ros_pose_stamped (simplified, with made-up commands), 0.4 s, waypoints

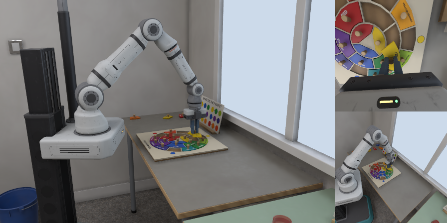R 530 221 72, -1 -1 -100, 92 40 -1, 13. Base. Camera 482 -1238 575, -6 96 -26, 100 6 -2
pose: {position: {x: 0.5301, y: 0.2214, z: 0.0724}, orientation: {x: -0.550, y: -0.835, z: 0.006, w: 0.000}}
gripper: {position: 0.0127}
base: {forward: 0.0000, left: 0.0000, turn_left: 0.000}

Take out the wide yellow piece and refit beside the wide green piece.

pose: {position: {x: 0.5186, y: 0.2636, z: 0.0465}, orientation: {x: -0.579, y: -0.816, z: 0.003, w: 0.004}}
gripper: {position: 0.0001}
